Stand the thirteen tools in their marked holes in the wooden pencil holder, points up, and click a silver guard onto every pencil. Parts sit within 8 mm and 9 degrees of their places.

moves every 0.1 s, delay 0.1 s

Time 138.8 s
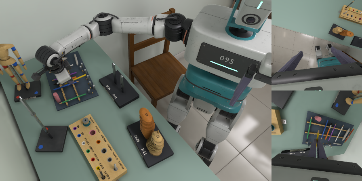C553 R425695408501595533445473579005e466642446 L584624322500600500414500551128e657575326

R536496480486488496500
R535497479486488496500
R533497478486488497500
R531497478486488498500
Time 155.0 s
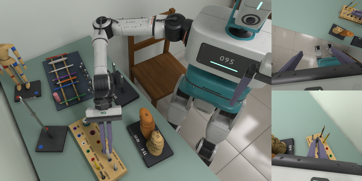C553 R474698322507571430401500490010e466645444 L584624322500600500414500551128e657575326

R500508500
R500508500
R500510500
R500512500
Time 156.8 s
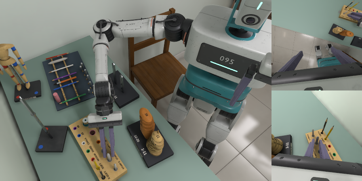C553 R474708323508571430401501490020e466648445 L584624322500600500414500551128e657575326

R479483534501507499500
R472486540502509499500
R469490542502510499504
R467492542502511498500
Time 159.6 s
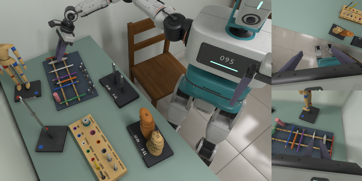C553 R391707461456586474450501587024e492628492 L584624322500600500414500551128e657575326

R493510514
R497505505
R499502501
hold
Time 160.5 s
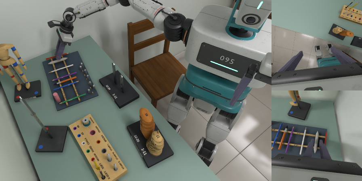C553 R387713468455587478456500590024e488630489 L584624322500600500414500551128e657575326

R497514498501500499500
R498512499
R499508499
R499505500
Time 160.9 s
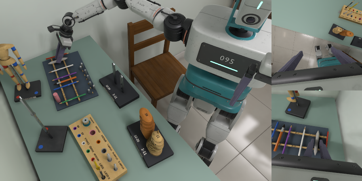C553 R386719467456587478455500590024e485632486 L584624322500600500414500551128e657575326

hold
R500501500
hold
R500500500500501500495
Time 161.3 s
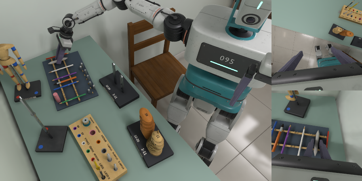C553 R386720467456587479456499590024e485633486 L584624322500600500414500551128e657575326

R500500500
hold
hold
R500500500500500500495
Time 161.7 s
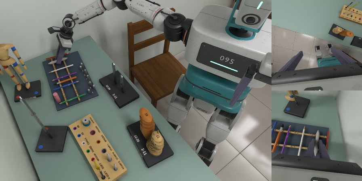C553 R386720467456587479456499590019e485633486 L584624322500600500414500551128e657575326

hold
R500500500500500500495
hold
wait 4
R501491499
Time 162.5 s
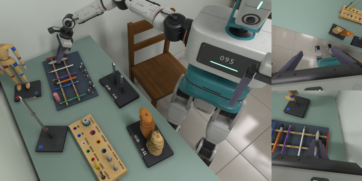C553 R386720467456587479456499590014e485633486 L584624322500600500414500551128e657575326

R502481495498500500500
R507476481494502497500e508495507
R511475466491505495500e506495506
R514477455489507493500
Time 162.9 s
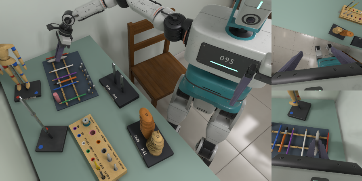C553 R387714464457587476458504590014e487631488 L584624322500600500414500551128e657575326

R518481450487508492500
R520486448487508490500
R521488448487507489500
R522490448487507488500
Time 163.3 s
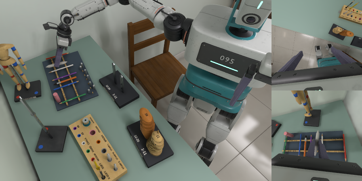C553 R394705443463586466470524592014e488628489 L584624322500600500414500551128e657574326

R524492448488507487500
R525492449489508487500e493504494
R525492450489508486500e495506495
R526493451489507485500
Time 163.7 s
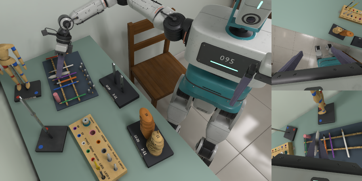C553 R404701420475585454487544589014e486628487 L584624322500600500414500551128e657574326

R527494452490507485500
R528495454492507484500
R528495455492507484500
R528495456493506483500
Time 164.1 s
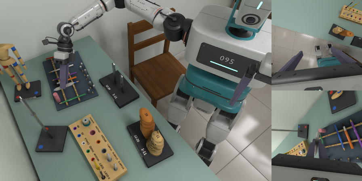C553 R416698399488582444509557582014e482630483 L584624322500600500414500551128e657575326

R528495458494506483500
R529496459494506483500
R529496460495506482500
R528497461496506482500
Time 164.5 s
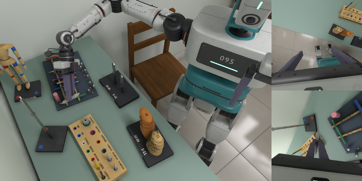C553 R429697381503577437531560574014e478632477 L584624322500600500414500551128e657575326

R528497462496505482500
R529497463497505482500
R528497464498505482500
R528498465499505482500
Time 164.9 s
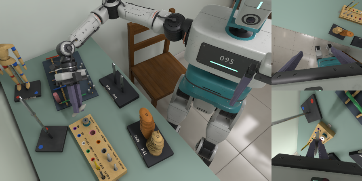C553 R441695364518571432553551568014e473636470 L584624322500600500414500551128e657575326

R527498467499504481500
R527499468500504481500
R526500468500504482500e492508478
R526501469501504482500e493508477
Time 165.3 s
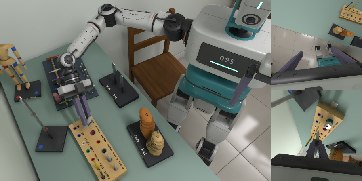C553 R453694349533563430570534563014e469641460 L584624322500600500414500551128e657575326

R526502469501503482500e494510476
R525506471502503481500e495512475
R522508473502503482500
R516510482502502488500
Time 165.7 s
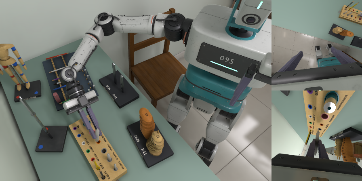C553 R465696335545554429579512560014e467645450 L584624322500600500414500551128e657575326

R509510490501501494500
R503506496
hold
hold
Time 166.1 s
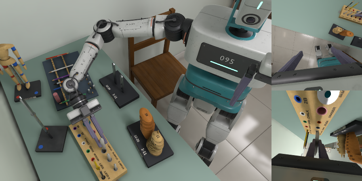C553 R469699330551549429581500558014e466649444 L584624322500600500414500551128e657575326

hold
R498503500
R496506500501500499500
R497508500
R499509500
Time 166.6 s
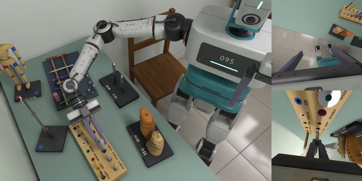C553 R469701330551549429581500558014e466649443 L584624322500600500414500551128e657575326

R500511500
R500512500
R500513500
R500513500
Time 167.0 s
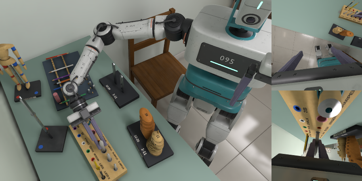C553 R468705330551549429581499558014e466651442 L584624322500600500414500551128e657575326

R500512500
R500509500500500500510
R500505500
hold
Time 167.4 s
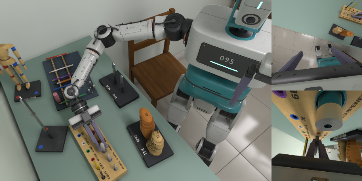C553 R468710330551549429581500558014e467653441 L584624322500600500414500551128e657575326

hold
hold
hold
hold
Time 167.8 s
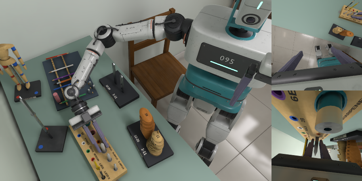C553 R468711330551549429581500558024e467653441 L584624322500600500414500551128e657575326

hold
hold
R496494506
R492488513500499501500
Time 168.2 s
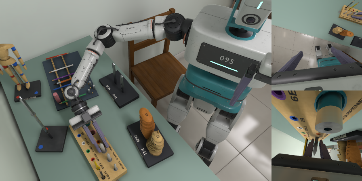C553 R468711330551549429581500558024e467653441 L584624322500600500414500551128e657575326

R491487524501495505500
R493490533503490510500
R494495536503487512500
R495499534503486512495
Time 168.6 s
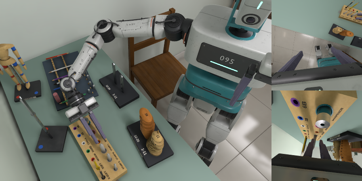C553 R465706339552554434577505564024e466649447 L584624322500600500414500551128e657575326

R496501532504486512500
R495502531505487512500
R493503531505486512500
R491503531505486511500
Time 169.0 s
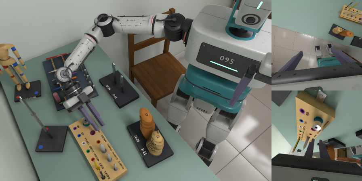C553 R463706354552567448560513578019e467645451 L584624322500600500414500551128e657575326

R490503531506486511500
R488502531506486511500
R487502531507486510500
R485502531507486510500
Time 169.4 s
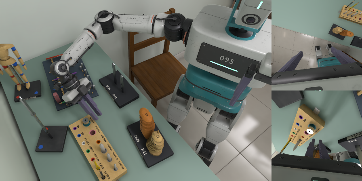C553 R458707368549580465540515590019e467643453 L584624322500600500414500551128e657575326

R483503530507486510500
R481502530508486510500
R480502531509485509500
R478501531509485509500
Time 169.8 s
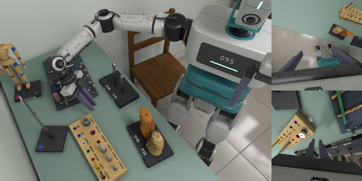C553 R451708381542589484518509598019e467641453 L584624322500600500414500551128e657575326

R475501531509486508500
R473501531510486508500
R471501531510486508500
R469501532511486507500e498496491
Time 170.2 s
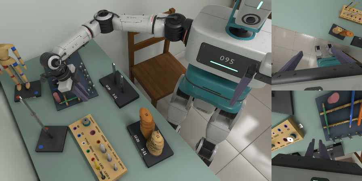C553 R440708395532595505495497600019e466641450 L584624322500600500414500551128e657575326

R466501532511486506500
R463500532511486506500
R460500532512487506500
R457501532512487506500
